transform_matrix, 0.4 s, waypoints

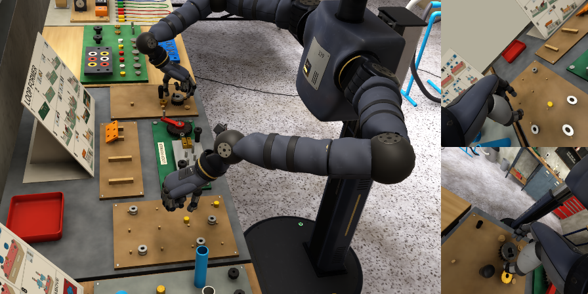R 469 -302 41, 0 -1 -100, -99 11 0, 58, tips 15 10 124, 23 84 125, 7 83 125, -10 40 66, -21 39 60. L 555 333 112, 0 0 -100, -98 19 1, 19, tips 15 -23 124, 15 -71 126, 6 -44 74, -10 -41 66, -22 -39 60. Base. Camera 685 1108 890, -21 -77 -60, -97 21 8
right matrix: -0.111 -0.994 -0.004 0.469 -0.994 0.112 -0.007 -0.302 0.007 0.003 -1.000 0.041; gripper: 0.058; thumb: 0.015 0.010 0.124; index: 0.023 0.084 0.125; middle: 0.007 0.083 0.125; ring: -0.010 0.040 0.066; little: -0.021 0.039 0.060
left matrix: -0.188 -0.982 -0.005 0.555 -0.982 0.188 0.003 0.333 -0.002 0.005 -1.000 0.112; gripper: 0.019; thumb: 0.015 -0.023 0.124; index: 0.015 -0.071 0.126; middle: 0.006 -0.044 0.074; ring: -0.010 -0.041 0.066; little: -0.022 -0.039 0.060
base: 0.000 0.000 0.000

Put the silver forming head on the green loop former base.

right matrix: -0.109 -0.994 -0.003 0.469 -0.994 0.109 -0.006 -0.302 0.006 0.002 -1.000 0.030; gripper: 0.059; thumb: 0.015 0.009 0.124
left matrix: -0.188 -0.982 -0.005 0.555 -0.982 0.188 0.003 0.333 -0.002 0.005 -1.000 0.111; index: 0.015 -0.071 0.125; ring: -0.010 -0.040 0.066; little: -0.021 -0.039 0.060
